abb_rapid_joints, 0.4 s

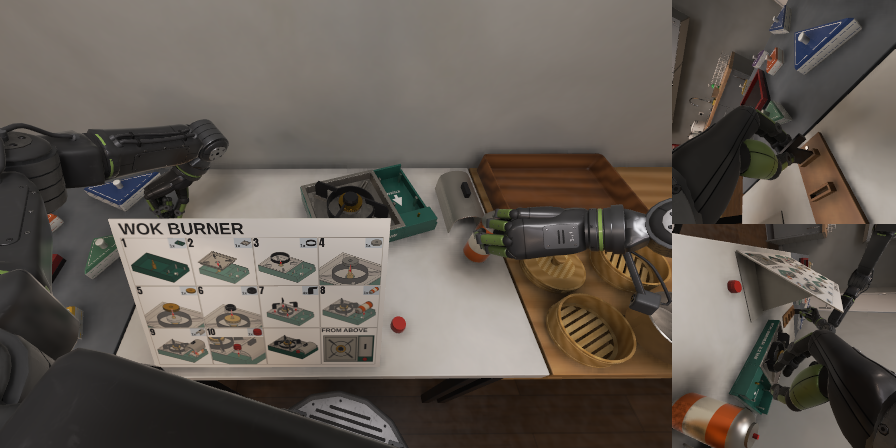R joints 70 67 -82 109 125 -43 -118, 462 -171 177, 60 36 -71, -51 86 1, 16, tips 15 31 125, 24 62 126, 6 62 125, -10 40 66, -21 39 60. L joints 79 53 -106 71 67 -104 121, 416 502 62, -36 0 -93, 27 -96 -10, 0, tips 15 -42 124, 24 -53 125, 6 -54 125, -10 -41 59, -21 -40 53. Torso joints 472. Base. Head 15 53. Camera 95 20 612, 58 16 -80, 26 -97 0
T_ROB_R: MoveAbsJ [70.2,67.3,-81.6,108.7,125.4,-43.0,-117.5], vmax, fine, tool0;
T_ROB_R: g_MoveTo 16.4;
T_ROB_R: Set_thumb [14.9,30.8,124.7];
T_ROB_R: Set_index [23.9,62.1,125.6];
T_ROB_R: Set_middle [6.5,62.4,125.1];
T_ROB_R: Set_ring [-9.9,40.0,65.8];
T_ROB_R: Set_little [-21.3,38.8,59.5];
T_ROB_L: MoveAbsJ [79.4,53.1,-106.5,70.9,67.3,-104.4,120.6], vmax, fine, tool0;
T_ROB_L: g_MoveTo 0.0;
T_ROB_L: Set_thumb [14.9,-41.7,123.8];
T_ROB_L: Set_index [23.7,-53.4,125.4];
T_ROB_L: Set_middle [6.5,-54.2,124.8];
T_ROB_L: Set_ring [-9.7,-40.5,58.6];
T_ROB_L: Set_little [-21.4,-40.3,53.1];
Set_torso [471.7];
Set_base [0.0,0.0,0.0];
Set_head [15.1,52.8];

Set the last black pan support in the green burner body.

T_ROB_R: MoveAbsJ [70.5,67.3,-81.5,108.7,125.5,-43.2,-117.2], vmax, fine, tool0;
T_ROB_R: g_MoveTo 16.7;
T_ROB_R: Set_index [23.2,62.3,125.1];
T_ROB_R: Set_middle [6.6,63.0,125.2];
T_ROB_R: Set_ring [-9.9,40.1,65.3];
T_ROB_R: Set_little [-20.9,38.9,58.7];
T_ROB_L: MoveAbsJ [85.0,53.6,-109.0,75.8,65.5,-105.2,116.7], vmax, fine, tool0;
T_ROB_L: Set_thumb [22.9,-85.7,93.8];
T_ROB_L: Set_index [17.6,-29.1,112.3];
T_ROB_L: Set_middle [4.1,-32.0,110.8];
T_ROB_L: Set_ring [-9.7,-42.0,55.8];
T_ROB_L: Set_little [-21.5,-41.7,50.5];
Set_torso [468.9];
